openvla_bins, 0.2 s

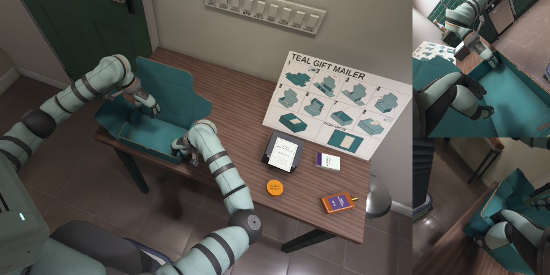R -87 66 947, 9 54 84, -91 -30 29, 4, tips 13 36 102, 17 52 105, 3 53 103. L -210 -84 922, -14 50 85, -96 -27 -1, 25, tips 13 -18 104, 18 -57 105, 3 -55 105. Base. Camera 1686, 2 -49 -87

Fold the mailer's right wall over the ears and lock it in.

128 128 128 128 128 128 0 128 128 128 128 128 128 128 128 128 157 137 121 126 154 122 67 128 128 128 128 131 128 128 131 128 128 128 128
